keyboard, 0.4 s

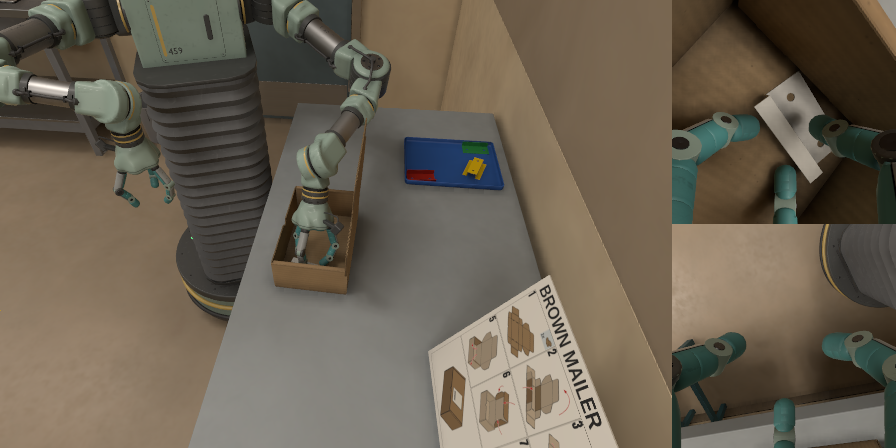R -428 661 742, 0 100 0, 76 0 65, 64, tips 0 -40 147, 34 20 146, -34 20 147. L -60 776 638, -9 91 -41, -39 -41 -83, 43, tips 0 30 147, 25 -15 147, -26 -14 147. Base. Camera 802, 0 72 70, 100 0 0

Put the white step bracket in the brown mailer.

L> d1 r48 w7 z31 thumb 0 7 1 index 6 -3 1 middle -9 -5 -1
